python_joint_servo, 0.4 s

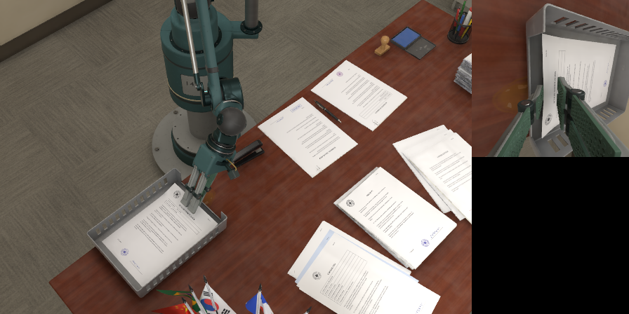R joints -15 26 146 -30 73 154, 794 54 40, 40 -39 -83, 59 -58 56, 26. Torso joints 13. Camera 1665 233 1522, -58 -3 -82, -3 100 -1
arm.servo_j([-0.261, 0.450, 2.545, -0.525, 1.280, 2.688])
arm.gripper.move(0.026)
torso.move(0.013)

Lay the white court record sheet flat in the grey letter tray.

arm.servo_j([-0.266, 0.440, 2.536, -0.521, 1.288, 2.689])
